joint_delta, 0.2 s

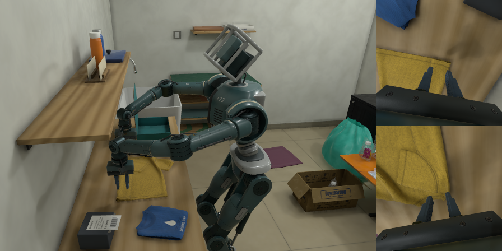R joints 89 22 -108 63 -82 73 -50, 581 -160 79, 1 0 -100, 100 0 1, 30. L joints 84 24 -97 62 -91 79 -52, 582 172 78, 0 1 -100, 100 -1 0, 30. Torso joints 406. Base. Camera 438 1266 866, -13 -90 -42, -99 14 0

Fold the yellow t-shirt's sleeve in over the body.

R515532485600486486567500 L501538494586489495549500 B500500500
